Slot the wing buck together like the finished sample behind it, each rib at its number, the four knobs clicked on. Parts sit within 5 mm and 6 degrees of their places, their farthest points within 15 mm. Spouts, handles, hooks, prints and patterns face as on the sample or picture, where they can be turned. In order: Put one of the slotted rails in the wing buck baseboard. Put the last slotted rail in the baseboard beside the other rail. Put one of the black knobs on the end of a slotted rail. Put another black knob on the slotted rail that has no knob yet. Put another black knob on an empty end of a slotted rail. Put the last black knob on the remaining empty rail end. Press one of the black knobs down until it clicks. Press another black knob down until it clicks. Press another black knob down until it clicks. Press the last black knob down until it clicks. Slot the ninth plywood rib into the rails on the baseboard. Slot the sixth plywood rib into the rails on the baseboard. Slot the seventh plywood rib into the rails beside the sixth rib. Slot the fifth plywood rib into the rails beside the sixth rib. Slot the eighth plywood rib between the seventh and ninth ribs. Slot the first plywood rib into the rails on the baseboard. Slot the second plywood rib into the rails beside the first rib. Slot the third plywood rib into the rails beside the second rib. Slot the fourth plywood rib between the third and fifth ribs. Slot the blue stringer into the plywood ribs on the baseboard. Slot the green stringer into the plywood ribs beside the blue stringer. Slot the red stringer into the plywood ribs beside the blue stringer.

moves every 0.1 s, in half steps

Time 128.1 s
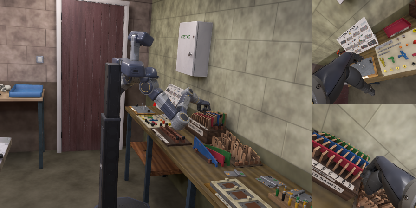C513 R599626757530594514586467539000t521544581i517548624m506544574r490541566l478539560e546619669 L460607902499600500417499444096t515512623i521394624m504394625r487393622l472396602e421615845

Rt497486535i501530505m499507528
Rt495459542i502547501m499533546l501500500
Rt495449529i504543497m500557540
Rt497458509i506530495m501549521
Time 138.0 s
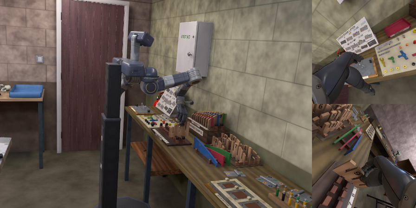C513 R553644739478596484535493407000t515540624i524555626m506555625r490543556l478541551e565553711 L460607903499600500417499444096t515512623i521394624m504394625r487393622l472396602e421615845

R498508499497496498500
R498510499498498499500
R498512499
R500514497
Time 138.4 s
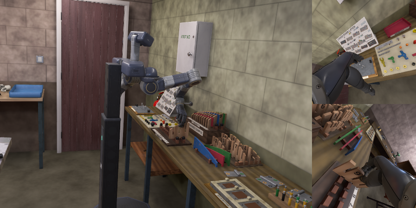C513 R553646740479596483536491407000t515540624i524555626m506555625r490543556l478541551e565555713 L460607903499600500417499444096t515512623i521394624m504394625r487393622l472396602e421615845

R498516496
R498518496
R500516497
R500514497
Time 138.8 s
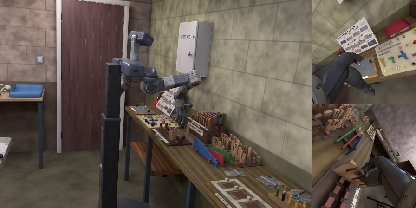C513 R553650740479596483536491407000t515540624i524555626m506555625r490543556l478541551e566558714 L460607903499600500417499444096t515512623i521394624m504394625r487393622l472396602e421615845

R497514498
R497510498
hold
hold
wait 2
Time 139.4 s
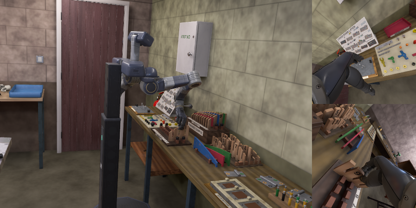C513 R553651740479596483536491407000t515540624i524555626m506555625r490543556l478541551e566559714 L460607903499600500417499444096t515512623i521394624m504394625r487393622l472396602e421615845

R500504497
R500506497t501513495
R500506497t501508497i499496498m500497498r500499502l500499501
Rt500499499i500503499m500503499r500496504l501498505
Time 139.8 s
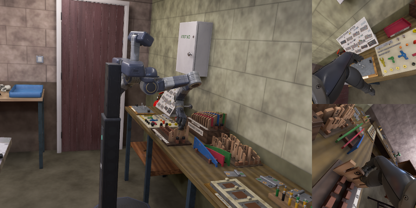C513 R553652740479596483536491407000t515540624i524555626m506555625r490543557l478541551e566559714 L460607903499600500417499444096t515512623i521394624m504394625r487393622l472396602e421615845

Rt500492500i500507500m500507500r500498508l501497506
Rt500491500i500507500m500507500r500499507l501499507
Rt500491501
Rt500496501r500500502
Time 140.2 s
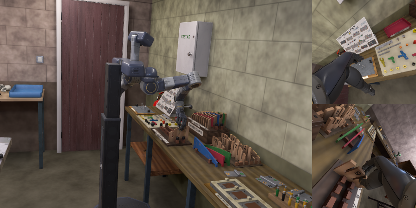C513 R553652740479596483536491407016t515531624i524562625m506562625r490540565l479539559e566560714 L460607903499600500417499444096t515512623i521394624m504394625r487393622l472396602e421615845

Rt500499500r500500501
Rt500501500r500500501
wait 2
R498478496
R502458497500498500500
